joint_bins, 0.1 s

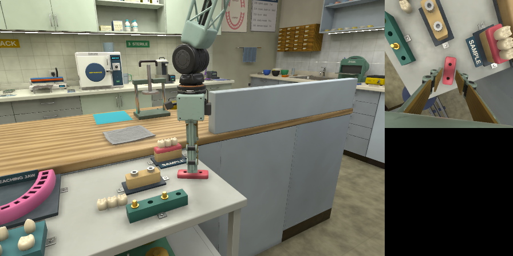R joints -30 40 117 0 24 151, 620 337 55, 0 0 -100, 86 -52 0, 46. Torso joints 165. Camera -17 657 408, 85 -43 -31, -45 -89 -1

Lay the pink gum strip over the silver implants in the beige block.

128 128 128 128 127 128 67 128
